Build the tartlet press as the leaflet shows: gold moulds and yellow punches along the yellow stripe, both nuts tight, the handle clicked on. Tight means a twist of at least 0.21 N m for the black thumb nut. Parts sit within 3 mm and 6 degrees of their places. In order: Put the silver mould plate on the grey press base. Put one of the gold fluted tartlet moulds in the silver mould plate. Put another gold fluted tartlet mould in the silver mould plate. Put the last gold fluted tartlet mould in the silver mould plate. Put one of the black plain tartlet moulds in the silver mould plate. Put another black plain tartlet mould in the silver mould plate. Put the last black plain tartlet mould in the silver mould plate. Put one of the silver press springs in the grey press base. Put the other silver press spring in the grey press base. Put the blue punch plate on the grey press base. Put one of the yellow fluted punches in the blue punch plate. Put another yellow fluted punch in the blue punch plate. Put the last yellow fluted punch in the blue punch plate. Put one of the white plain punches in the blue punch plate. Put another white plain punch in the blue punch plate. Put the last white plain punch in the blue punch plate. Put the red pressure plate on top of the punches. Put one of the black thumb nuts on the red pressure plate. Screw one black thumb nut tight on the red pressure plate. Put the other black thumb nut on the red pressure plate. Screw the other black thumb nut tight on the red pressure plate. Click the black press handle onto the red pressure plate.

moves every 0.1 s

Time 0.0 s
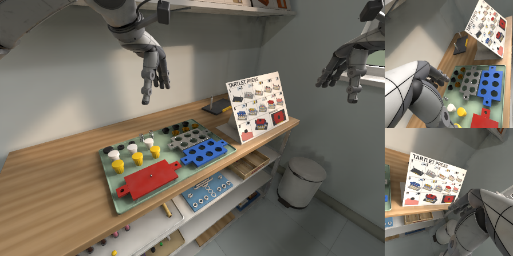C532 R595534351500600500517500598104t509490633i525612635m507613635r489613631e640531274 L478535352500600500483500402104t509510633i525388635m506387635r489387631e392515317 E510532

R499499499 L499499499
E509504
E533515
E567529
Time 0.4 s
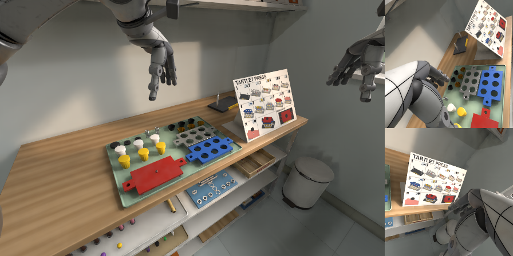C534 R603533345500600500524500597104t509490633i525612635m507613635r489613631e642530264 L486534353500600500476500403104t509510633i525388635m506387635r489387631e398515325 E514534

E600544
E622554
E630557
E620552
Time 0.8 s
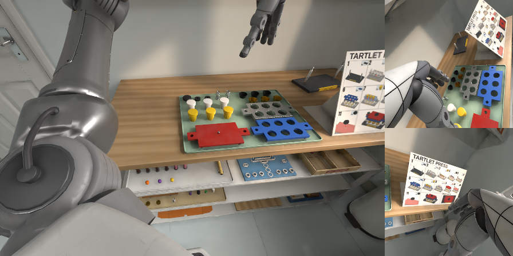C546 R647529284500600500567500574104t509490633i525612635m507613635r489613631e643526194 L548530347500600500433500426104t509510633i525388635m506387635r489387631e457510363 E542546

E595541
R499499499 E559526
hold
hold
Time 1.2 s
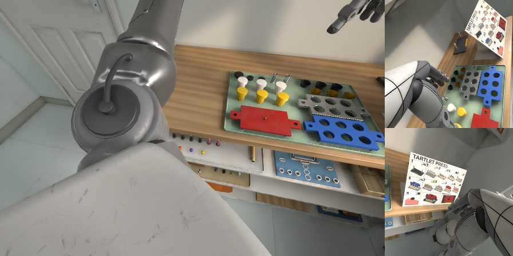C553 R656526246500600500584500554104t509490633i525612635m507613635r489613631e629523160 L577527332500600500416500446104t509510633i525388635m506387635r489387631e494507372 E557553

hold
hold
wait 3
R499497500 L499497499
R499493500e501494502 L499493499e502495500
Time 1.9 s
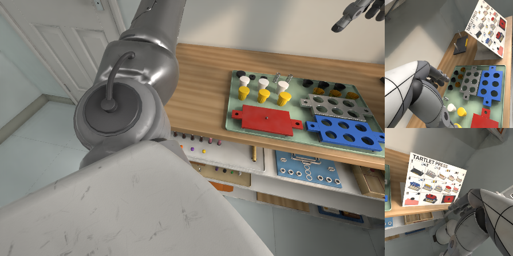C553 R656526245500600500585500553104t509490633i525612635m507613635r489613631e629523159 L577527331500600500415500447104t509510633i525388635m506387635r489387631e495507372 E558553

R499488499e501489501 L499488499e501489500
R498483499e501484501 L498483500e501484501
R498479499e501481501 L498480500e501481501
R499475500e501477502 L499476500e502478500
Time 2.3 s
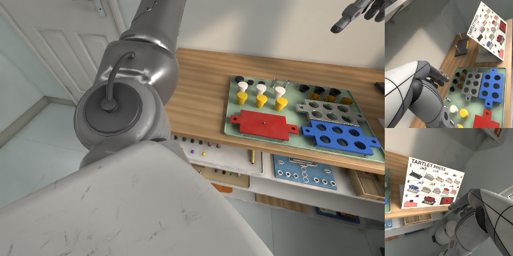C553 R656526245500600500585500553104t509490633i525612635m507613635r489613631e629523159 L577527332500600500415500447104t509510633i525388635m506387635r489387631e495508372 E558553

R499472500e500476503 L499472500e502476499
R499472500e501476504 L499471499e502477499
R498475500e501478503 L499475499e502478500
R498475500e501478502 L499477499e502478500
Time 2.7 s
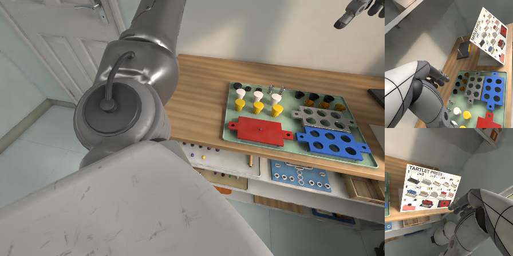C553 R656525245500600500585500553104t509490633i525612635m507613635r489613631e629522160 L577526331500600500415500447104t509510633i525388635m506387635r489387631e495507371 E558553

R499476499e501478502 L499477500e501479500
R499478499e501480501 L498478500e501480500
R499478500e501480502 L498478500e501480500
R499479500e501480502 L499479499e502480500
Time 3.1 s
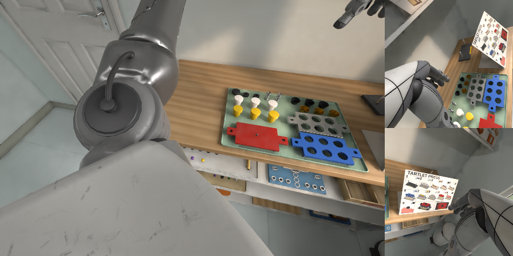C553 R656524245500600500585500553104t509490633i525612635m507613635r489613631e628523160 L577525331500600500415500447104t509510633i525388635m506387635r489387631e495508371 E558553

R498478500e501479502 L499478499e502480500
R498478499e501479501 L499478500e502480500
R498477499e501479502 L499477500e501480500
R499478500e501480502 L498479500e501481500
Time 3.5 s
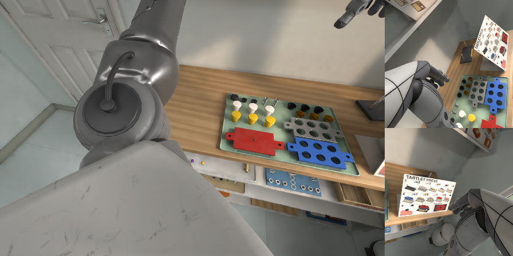C553 R656524245500600500585500553104t509490633i525612635m507613635r489613631e628523160 L577525331500600500415500447104t509510633i525388635m506387635r489387631e495508371 E558553

R499479500e501481502 L498480499e501481500
R499480500e501481502 L499480499e502481501
R499478499e501480502 L499477499e502480500
R498478499e501480502 L499478500e502481500
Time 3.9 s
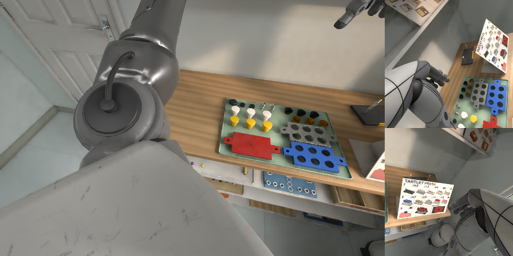C553 R656524245500600500585500553104t509490633i525612635m507613635r489613631e628523160 L577525331500600500415500447104t509510633i525388635m506387635r489387631e495508371 E558553

R498479499e501480502 L498479500e501481500
R498479500e501481502 L498480500e501481501
R499477500e501479502 L499478499e502479500
R499478500e501479502 L499478499e502480500
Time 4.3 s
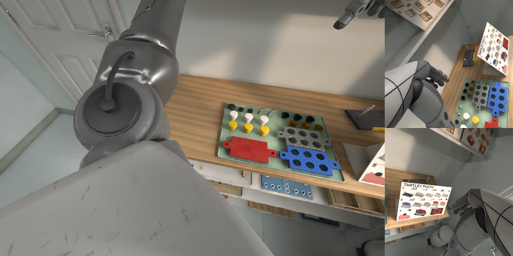C553 R656524245500600500585500553104t509490633i525612635m507613635r489613631e628524160 L577526331500600500415500447104t509510633i525388635m506387635r489387631e495508371 E558553

R499479499e501480502 L499478499e502480500
R498478499e501480502 L498478500e501480500
R498479500e501480502 L498479500e501481501
R498483500e501482500 L498483500e501482501
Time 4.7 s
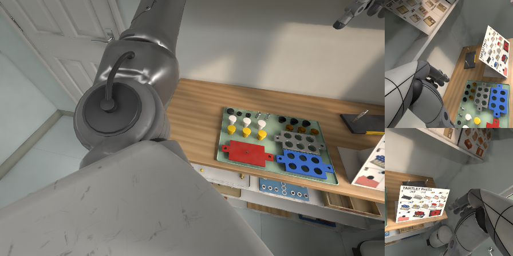C553 R656525245500600500585500553104t509490633i525612635m507613635r489613631e628524159 L577526331500600500415500447104t509510633i525388635m506387635r489387631e494508371 E558553

R499488500e501487500 L499488500e501486501
R499492499e501493501 L499493500e501493501
hold
hold
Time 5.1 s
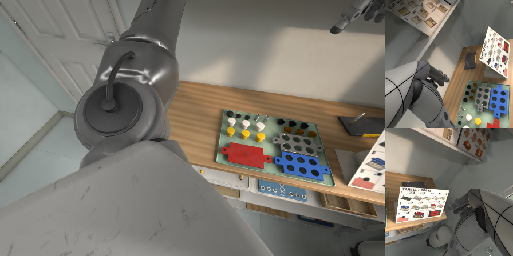C553 R656526244500600500585500553104t509490633i525612635m507613635r489613631e628523159 L577528332500600500415500447104t509510633i525388635m506387635r489387631e494508372 E558553

hold
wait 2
L499500498499500500500
L500503496497500499500
L502506493494500499500
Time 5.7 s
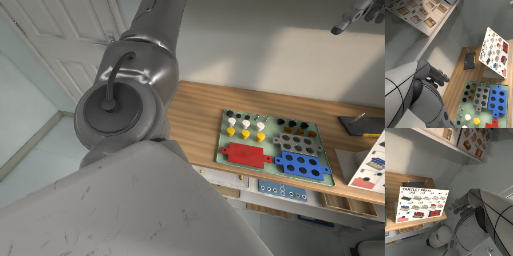C553 R656526244500600500585500553104t509490633i525612635m507613635r489613631e628523159 L578528331500600499415499447104t509510633i525388635m506387635r489387631e494508372 E558553

L502509490491499498500
L503513487487499498500
L503515485484499498500
R498499500 L504516482481498498500
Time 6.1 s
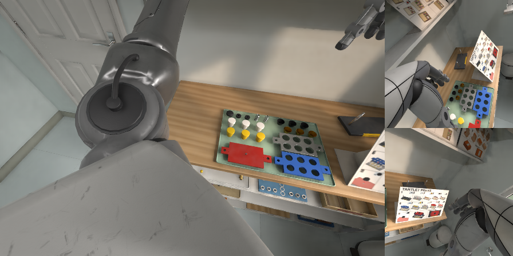C553 R656526244500600500585500553104t509490633i525612635m507613635r489613631e628523159 L579533326502599484416493446104t509510633i525388635m506387635r489387631e495513374 E558553

L503516479478497498500
L503516476475496498500
L502515474471494499500e500535509
L501513474468493500500
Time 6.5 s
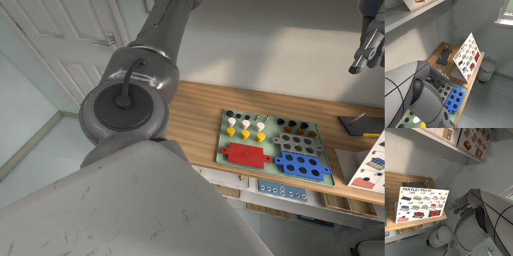C553 R656526245500600500585500553104t509490633i525612635m507613635r489613631e628523159 L581539315506588453418478447104t509510633i525388635m506387635r489387631e494524377 E558553

L500509475465491502500
L499505476462489504500
L498501479458488505500
L498496485455486507500e487548505
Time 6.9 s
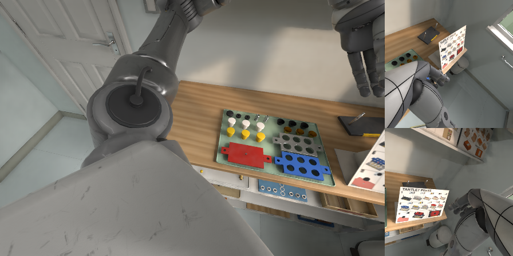C553 R656526245500600500585500553104t509490633i525612635m507613635r489613631e628523159 L582541302515548413428445457104t509510633i525388635m506387635r489387631e491539380 E558553

L498492492453485509500e483550503
L499490500451483512500e479550501
L499489509449483514500e477549498
L499488520447482516500e474549495
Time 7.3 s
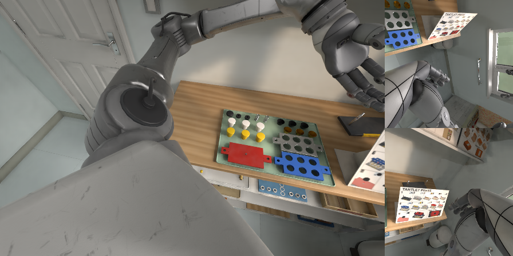C553 R656526245500600500585500553104t509490633i525612635m507613635r489613631e628523159 L583535301534487407447415493104t509510633i525388635m506387635r489387631e482558380 E558553

L499491531445482518500
L499495542443481519500
L498503552442481519500
L495511560442481520500
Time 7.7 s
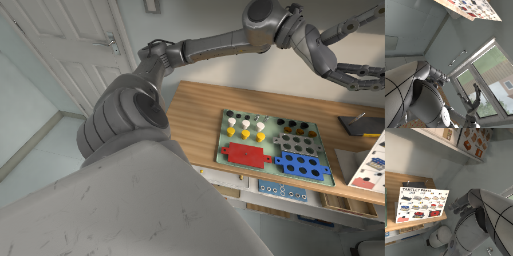C553 R656526245500600500585500553104t509490633i525612635m507613635r489613631e628523159 L584530317562445445464417543104t509510633i525388635m506387635r489387631e467576377 E558553

L491521565441481520500
L486530569440481519500
L480540570440480517500
L474550569441480516500
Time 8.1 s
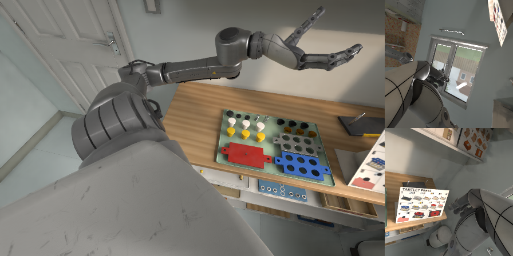C553 R656526245500600500585500553104t509490633i525612635m507613635r489613631e629523159 L581543352586454523462474589104t509510633i525388635m506387635r489387631e447588368 E558553

L467558566442479514500
L459563561443477513500
L452567553445476512500e454510469
L446569545448475510500e456503470
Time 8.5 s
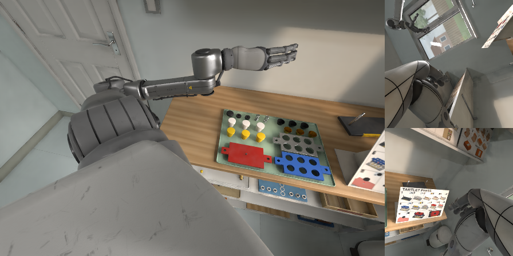C553 R656526245500600500585500553104t509490633i525612635m507613635r489613631e629523159 L564571380576511564436533570104t509510633i525388635m506387635r489387631e427595356 E558553

L441568537451473509500e458500470
L437566528454472508500e461497470
L435564519457472507500e463493470
L433559512460472506500e466489472
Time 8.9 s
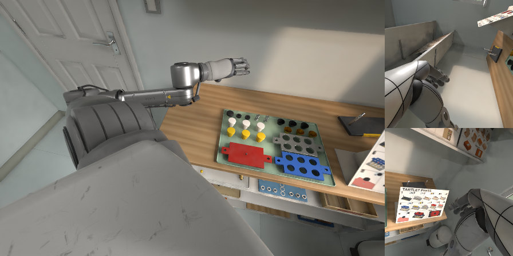C553 R656526245500600500585500553104t509490633i525612635m507613635r489613631e629523159 L538602393546563562415552510104t509510633i525388635m506387635r489387631e409593343 E558553

L433553506464472506500e468487473
L434548500468472506500e472485475
L436541496472473506500e475483477
L439535493475474506500e478483480
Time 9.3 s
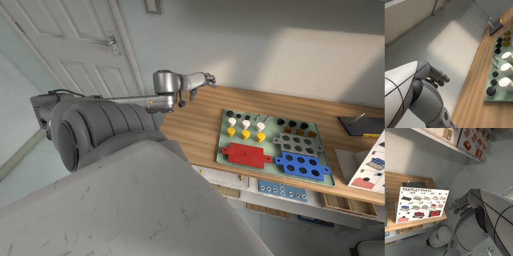C553 R656526245500600500585500553104t509490633i525612635m507613635r489613631e629523159 L510624393521590537419538454104t509510633i525388635m506387635r489387631e396587331 E558553

L444529491478476505500e481483482
L449524489481478505500e484484484
L454519488484480505500e487484487
L460515488487482505500e489486489
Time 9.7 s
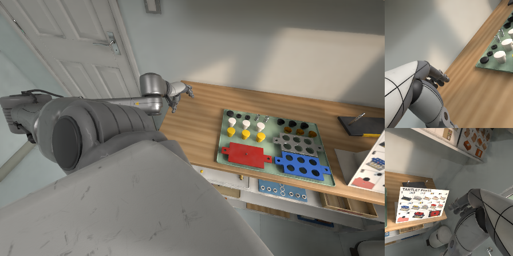C553 R656526245500600500585500553104t509490633i525612635m507613635r489613631e629523159 L487635388507599514438515423104t509510633i525388635m506387635r489387631e389580323 E558553

L466511489489485504500e491487491
L473508491492488503500e493489493
L480506493494491503500e495492496
L487503495496494502500
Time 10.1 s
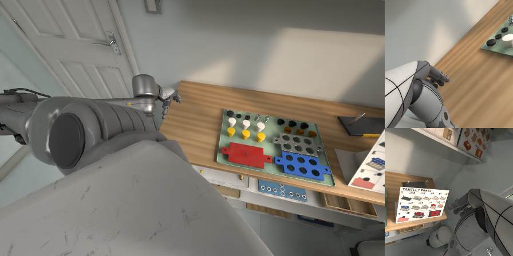C553 R656526245500600500585500553104t509490633i525612635m507613635r489613631e629523159 L476639384502600503452503413104t509510633i525388635m506387635r489387631e385575319 E558553

L493501497
hold
L500499499500500501500
hold
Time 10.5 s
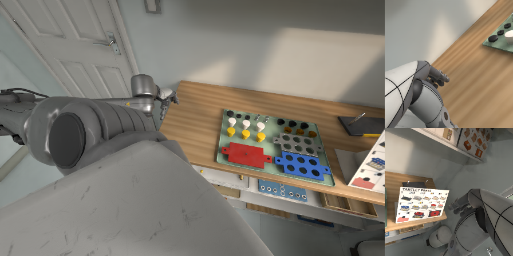C553 R656526245500600500585500553104t509490633i525612635m507613635r489613631e629523159 L474640383500600500455500411104t509510633i525388635m506387635r489387631e385575319 E558553

hold
L499499499 B501499500
B504497500
B509493501
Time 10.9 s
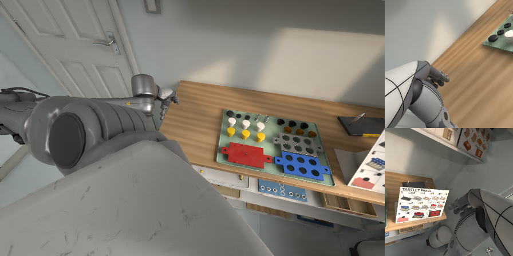C553 R656526245500600500585500553104t509490633i525612635m507613635r489613631e630523159 L474639383500600500455500411104t509510633i525388635m506387635r489387631e386575319 E558553

B515489501
B520484502
B525480502
B530477503
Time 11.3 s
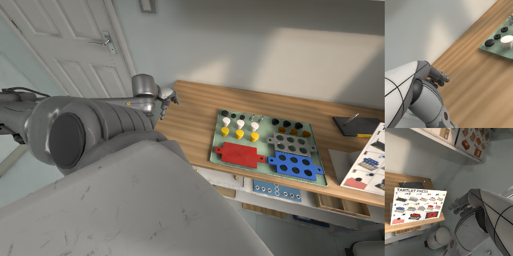C553 R657526245500600500585500553104t509490633i525612635m507613635r489613631e630524159 L474640383500600500455500411104t509510633i525388635m506387635r489387631e386575319 E558553

B535474503
B539470503
B543467504
B547464504
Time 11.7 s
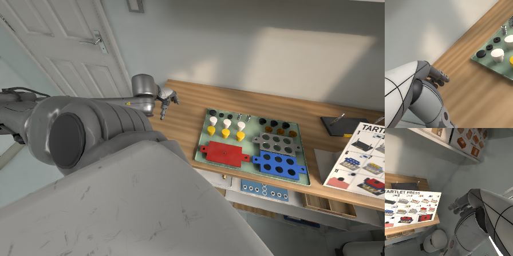C553 R657526245500600500585500553104t509490633i525612635m507613635r489613631e633523159 L474640384500600500455500411104t509510633i525388635m506387635r489387631e389575318 E558553

B550462504
B553460504
B555458505
B558456505
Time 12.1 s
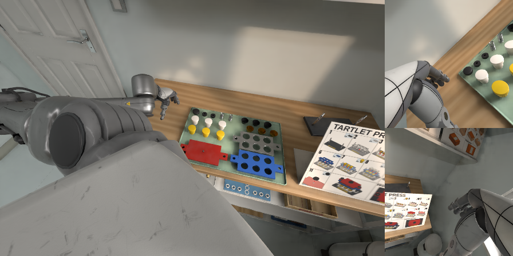C553 R657526245500600500585500553104t509490633i525612635m507613635r489613631e630523160 L474639384500600500455500411104t509510633i525388635m506387635r489387631e385575319 E558553

B559455505
B560454505
B560454505
B560454505
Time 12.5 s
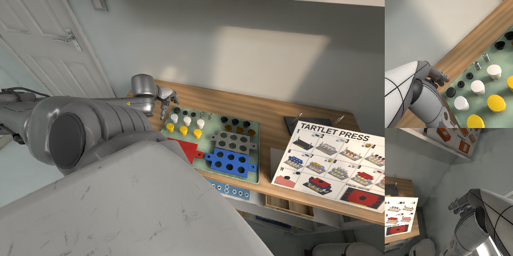C553 R656526245500600500585500553104t509490633i525612635m507613635r489613631e629523160 L474639384500600500455500411104t509510633i525388635m506387635r489387631e385575319 E558553

B559455505
B558456506
B557457505
B555458505
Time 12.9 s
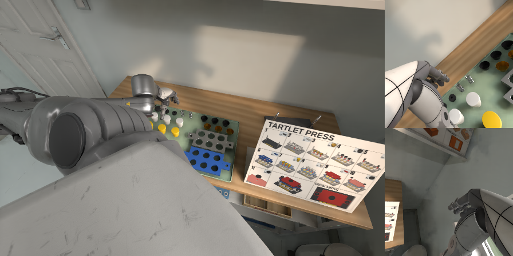C553 R656526245500600500585500553104t509490633i525612635m507613635r489613631e629523159 L474639383500600500455500411104t509510633i525388635m506387635r489387631e385575319 E558553

B552460504
B550462504
B546465504
B543467504
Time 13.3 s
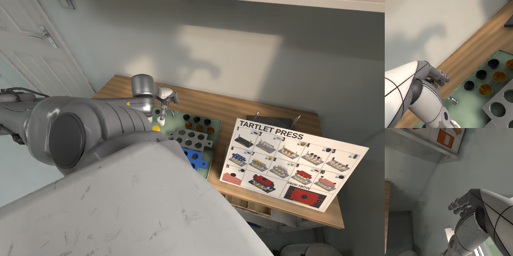C553 R656526245500600500585500553104t509490633i525612635m507613635r489613631e629523159 L473639383500600500455500411104t509510633i525388635m506387635r489387631e384575319 E558553

B538471503
B534474503
B529478503
B524481502
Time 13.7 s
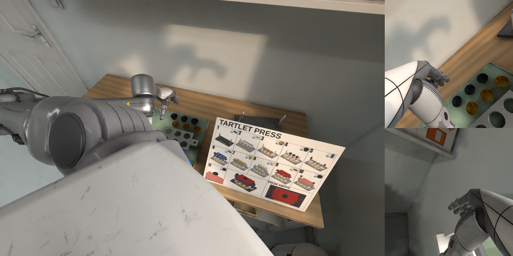C553 R656526245500600500585500553104t509490633i525612635m507613635r489613631e628523159 L473639383500600500455500411104t509510633i525388635m506387635r489387631e384575319 E558553

B519485501
B514489501
B509494501
hold
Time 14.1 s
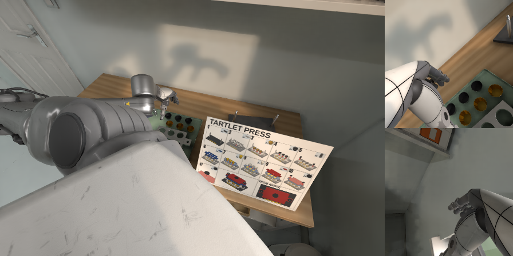C553 R656526245500600500585500553104t509490633i525612635m507613635r489613631e628523159 L473639383500600500455500411104t509510633i525388635m506387635r489387631e384575319 E558553

hold
hold
hold
hold
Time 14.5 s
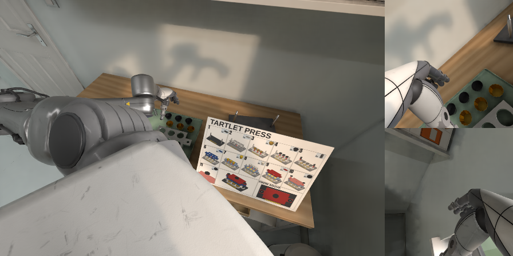C553 R656526245500600500585500553104t509490633i525612635m507613635r489613631e630523159 L474639383500600500455500411104t509510633i525388635m506387635r489387631e385575319 E558553

hold
Li499500500m500502500
Li497500500m499521498r499511501
Li494500500m499547484r499545493
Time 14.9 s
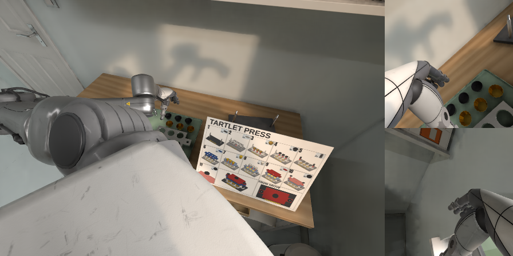C553 R656526245500600500585500553104t509490633i525612635m507613635r489613631e629523159 L474639383500600500455500411103t509510633i524388635m506395635r488390632e385575319 E558553

Li493500500m500557458r500563468
Lm501539455r501551444
Lm501515469r502522452
hold
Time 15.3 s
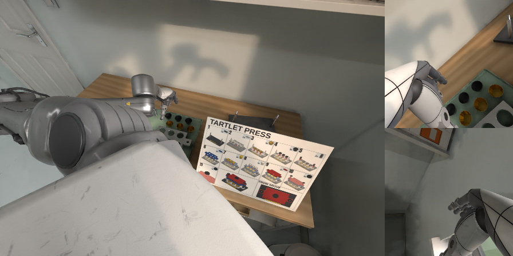C553 R656526245500600500585500553104t509490633i525612635m507613635r489613631e629523159 L474639383500600500455500411073t509510633i517389635m506452587r489457579e385575319 E558553

Lm500501493r500500492
hold
L502500498500503500500
L506501496500507500500
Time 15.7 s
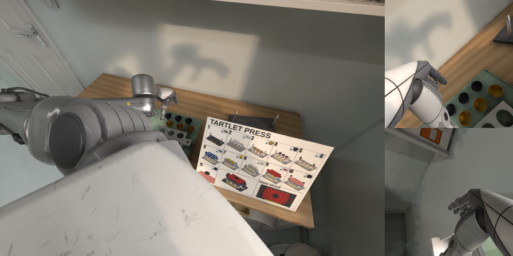C553 R656526245500600500585500553104t509490633i525612635m507613635r489613631e629523159 L474640383500600500454500411073t509510633i517389635m506453581r489457571e385574319 E558553

L511502494500512500500
L516503493500516500500
L518503492500518500500
L518503492500519499500
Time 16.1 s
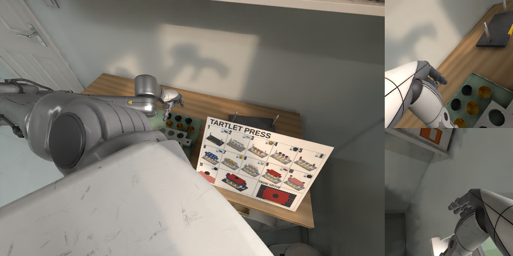C553 R656526245500600500585500553104t509490633i525612635m507613635r489613631e629523159 L480641381499600500436499423073t509510633i517389635m506453581r489457571e386570324 E558553

L518503492500519499500
L518504492500519499500
L517504492500519499500
L515504492500519500500
